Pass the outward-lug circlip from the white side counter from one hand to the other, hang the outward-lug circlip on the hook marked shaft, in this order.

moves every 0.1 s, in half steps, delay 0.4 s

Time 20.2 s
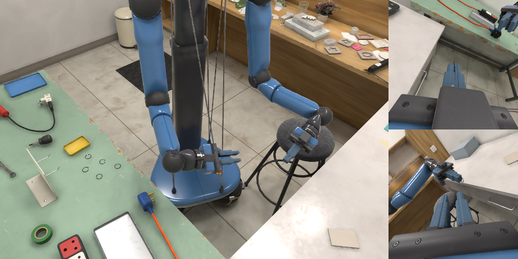C546 R548705418595516526517543411016e470695480 L591719426430534437429476566001e579697523

R528504504498496494500 L469480495489514533500
R527504503498496494500 L468482494488514531500
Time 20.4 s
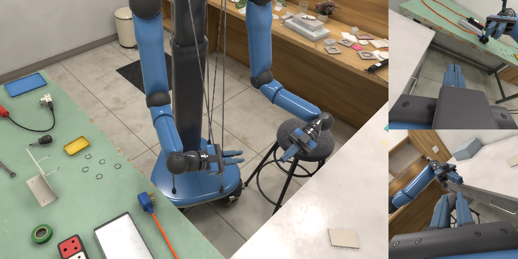C546 R551705418595514528519542411016e471694478 L587717425423523441436470571001e581696521

R525504504499496496500 L468482494487512529500
R525504504499498496500 L469482495487512529500
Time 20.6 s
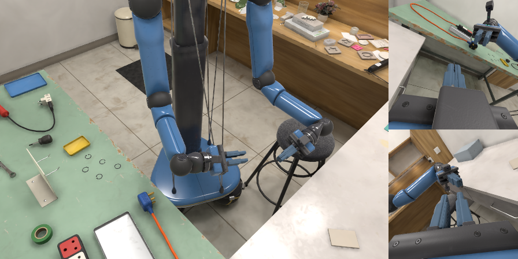C546 R554705419595512528521540411016e472694478 L584715425418512444444465575001e582695519

R525502504498498494500 L471482494487510529500
R522502503499498496500 L472486496489508528500
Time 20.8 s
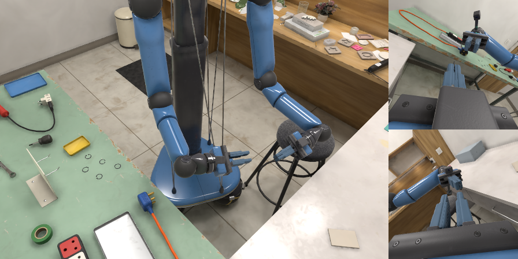C546 R557706419595510530524539411016e474693476 L580713424414499449453463580001e583694516

R517502503500498497500 L480490497493506520500
R511502502499498498500 L486494498494504512500
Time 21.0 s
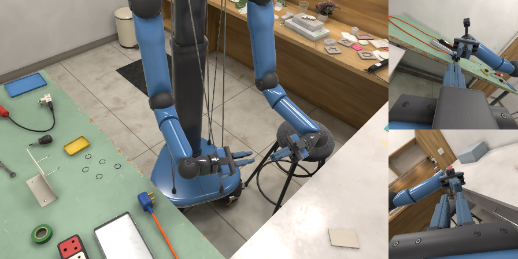C546 R560706419595509531525539411016e475693475 L577711424413486453461462584001e584693513

L494496499
L498498501
